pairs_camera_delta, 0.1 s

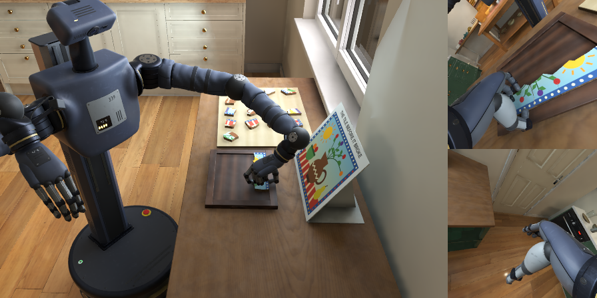R -358 108 814, 1 79 61, 77 39 -51, 96, tips 15 -12 123, 21 106 124, 4 106 125, -13 107 122, -28 104 102. L 132 124 1268, 1 83 56, 100 -4 5, 29, tips 16 -18 107, 16 -78 108, 6 -45 63, -10 -42 56, -22 -42 51. Base. Camera 891, -1 -79 -61

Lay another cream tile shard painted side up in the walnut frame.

R: position x=+0 y=+0 z=+0 | L: position x=+0 y=+0 z=+0 grip=-15 thumb thumb_x=+0 thumb_y=-3 thumb_z=-1 index index_x=+0 index_y=+4 index_z=-1 middle middle_x=+0 middle_y=+0 middle_z=+0 ring ring_x=+0 ring_y=+0 ring_z=+0 little little_x=+0 little_y=+0 little_z=+0
